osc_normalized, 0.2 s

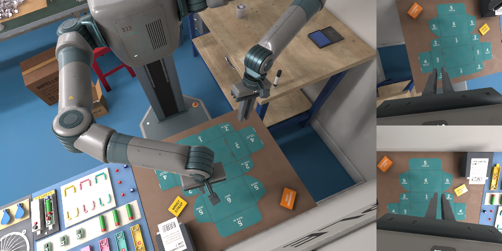R 715 -11 188, 4 -1 -100, -14 -99 0, 12. L 519 237 198, 16 -19 -97, -3 -98 19, 14. Base. Camera 890 -39 999, -47 7 -88, 36 92 -12

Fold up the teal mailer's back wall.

[0.136, -0.121, -0.260, 0.003, -0.008, -0.030, 1.00, 0.036, -0.267, -0.216, -0.069, -0.114, -0.015, 0.87, 0.000, 0.000, 0.000]
